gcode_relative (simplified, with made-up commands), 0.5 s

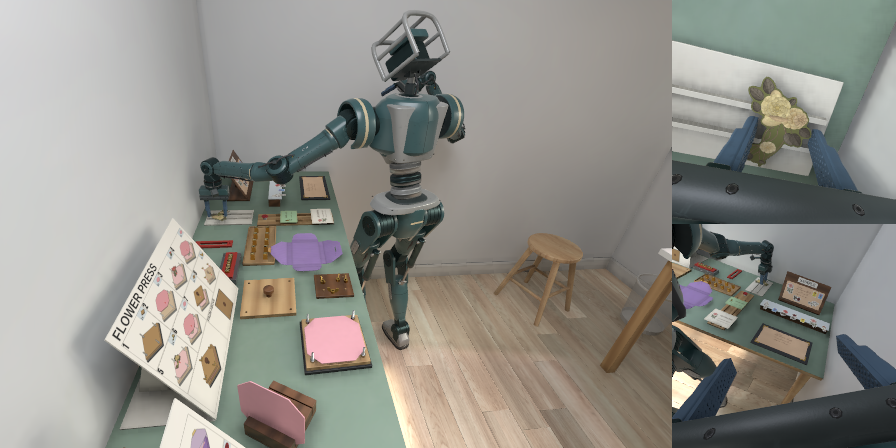R 337 -141 432, 11 87 -47, 92 9 39, 110. L 291 709 22, -1 0 -100, 33 94 0, 56. Base. Camera -1075 876 754, 76 -41 -51, -45 -89 5

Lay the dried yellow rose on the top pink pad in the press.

T2 G91 G1 X-0.5 Y-16.9 Z40.3 A0.0 B0.0 C-4.9 S55.4
